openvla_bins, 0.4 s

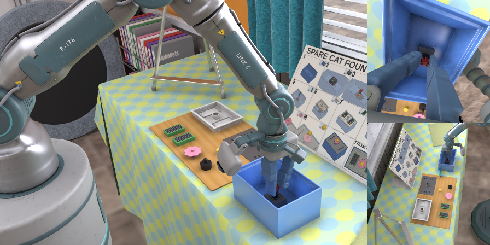R 226 168 997, 10 87 49, -88 30 -36, 17. Camera 726, -13 -86 -49

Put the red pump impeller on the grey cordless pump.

127 127 129 128 128 128 39
